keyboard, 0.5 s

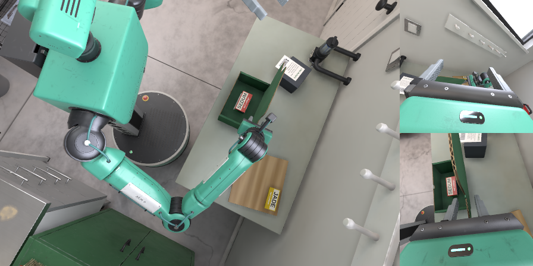R 222 853 205, 28 77 57, 90 -1 -44, 40. L 192 521 437, 65 19 -73, -64 -39 -67, 110. Base. Camera 1046, 0 98 19, 100 0 0

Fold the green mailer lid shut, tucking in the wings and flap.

R> d1 f1 w1 L> d8 r5 s1 k2
